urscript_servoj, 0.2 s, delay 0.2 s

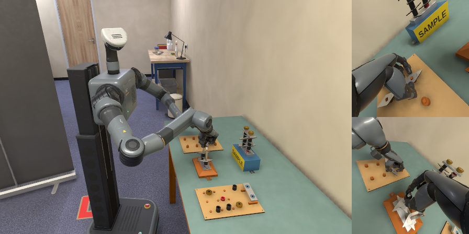R joints 37 54 -39 114 73 -64 11, 538 -94 138, -21 13 -97, 69 72 -5, 5, tips 15 31 123, 25 60 125, 6 45 64, -14 42 56. L joints 34 47 -63 109 16 -68 80, 560 111 19, 0 -6 -100, -100 -10 1, 11, tips 17 -26 108, 26 -64 109, 6 -44 75, -13 -40 67. Torso joints 667. Base. Camera 478 -1142 754, -8 91 -40, 100 9 0
servoj([0.6373, 0.9438, -0.6868, 1.9880, 1.2807, -1.1232, 0.1991]) # right
rq_move(243) # right
set_thumb([0.015, 0.031, 0.123]) # right
set_index([0.025, 0.060, 0.125]) # right
set_middle([0.006, 0.045, 0.064]) # right
set_ring([-0.014, 0.042, 0.056]) # right
servoj([0.5909, 0.8271, -1.1028, 1.9001, 0.2717, -1.1906, 1.3995]) # left
rq_move(225) # left
set_thumb([0.017, -0.026, 0.108]) # left
set_index([0.026, -0.064, 0.109]) # left
set_middle([0.006, -0.044, 0.075]) # left
set_ring([-0.013, -0.040, 0.067]) # left
set_torso([0.667])
set_base([0.000, 0.000, 0.0000])

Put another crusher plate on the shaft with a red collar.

servoj([0.5960, 0.9178, -0.7246, 1.9517, 1.2328, -1.0692, 0.1653]) # right
rq_move(255) # right
set_thumb([0.019, 0.047, 0.118]) # right
set_index([0.024, 0.044, 0.119]) # right
set_ring([-0.013, 0.042, 0.056]) # right
rq_move(255) # left
set_thumb([0.018, -0.030, 0.107]) # left
set_index([0.025, -0.059, 0.107]) # left
set_middle([0.006, -0.044, 0.072]) # left
set_ring([-0.013, -0.040, 0.064]) # left
set_base([0.000, 0.000, -0.0002])
